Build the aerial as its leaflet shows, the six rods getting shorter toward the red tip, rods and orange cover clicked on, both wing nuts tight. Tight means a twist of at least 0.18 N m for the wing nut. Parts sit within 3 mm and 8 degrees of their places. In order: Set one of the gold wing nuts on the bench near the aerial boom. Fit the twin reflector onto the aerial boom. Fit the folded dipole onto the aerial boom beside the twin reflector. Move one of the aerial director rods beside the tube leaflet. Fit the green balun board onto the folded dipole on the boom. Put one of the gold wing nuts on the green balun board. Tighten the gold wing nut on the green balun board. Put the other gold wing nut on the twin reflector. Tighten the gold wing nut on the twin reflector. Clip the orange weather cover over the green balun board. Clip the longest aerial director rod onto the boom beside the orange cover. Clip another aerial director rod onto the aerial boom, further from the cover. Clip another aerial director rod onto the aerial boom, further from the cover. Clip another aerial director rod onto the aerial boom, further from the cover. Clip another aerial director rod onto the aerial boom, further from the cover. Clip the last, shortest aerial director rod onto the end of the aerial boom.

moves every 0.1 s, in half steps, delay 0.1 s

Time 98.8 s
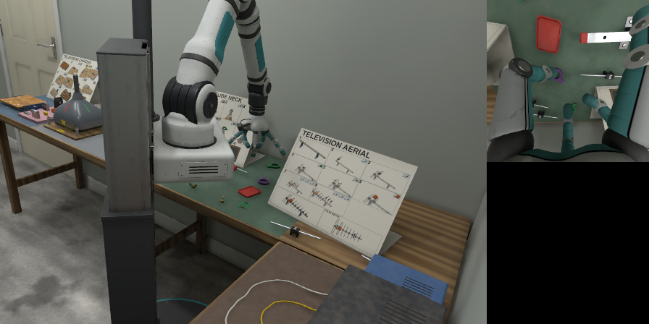C524 R518635587500600500502500600054t500461641i612463629m519527634r481527635l387463629e491490532

Rt500499500m499499499r500499499l501500500
Rt500500499l501500500 B494502500
Rt500501498m500499499r500500499 B483504500
R494498498t500503499i499501501m499498499r502498499l502501502 B470507500
Rt500502497i501500500m501501500r500501500l499500500 B459510500
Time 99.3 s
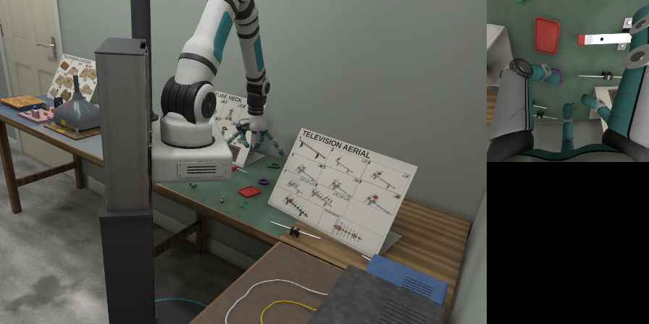C524 R513635587500600500502500600047t500467635i612463629m518525632r482525632l388464629e483490532

Rt500501499i500500501 B451512500
Rt500500498i501500500m501501501r499501501 B445513501
B441514501
B440515500
B441515500
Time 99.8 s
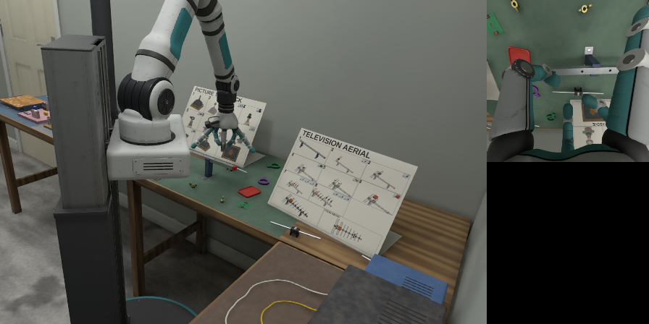C524 R486635588500600500502500600047t500469633i613463629m519526633r482525633l387464629e459490532

B445513501
B451512501
B459510500
B469508500
B481505500
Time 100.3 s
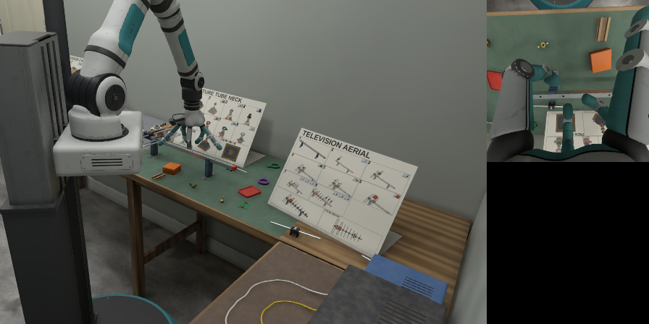C524 R453634589500600500502500600047t500468633i613464630m519525633r481525633l387464629e426490533

R504500499 B492502500
hold
hold
hold
hold
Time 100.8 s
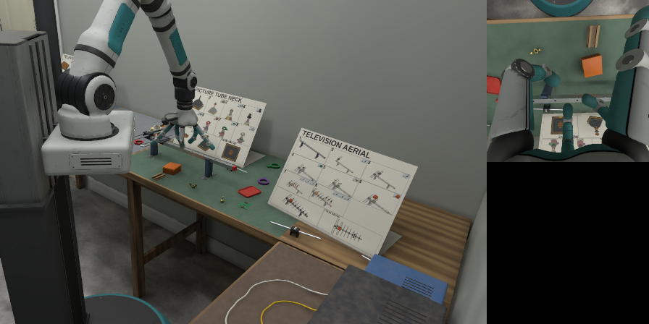C524 R451635589500600500502500600047t500468633i613464630m519525633r481525633l387464629e424490533

hold
hold
hold
R520504483500492500500
R542512465500484500500
